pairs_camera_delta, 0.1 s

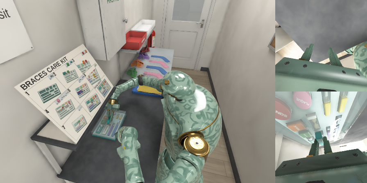R -211 209 1096, -16 99 -4, 97 14 -20, 16. L -42 362 788, 1 79 62, 85 -34 41, 50. Base. Camera 887, 0 -80 -60

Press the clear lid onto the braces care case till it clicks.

R: position x=+0 y=+1 z=+1 rotation rx=+0.1 ry=+0.0 rz=+0.0 grip=-6 | base forward=+0 left=+0 turn_left=+0.0
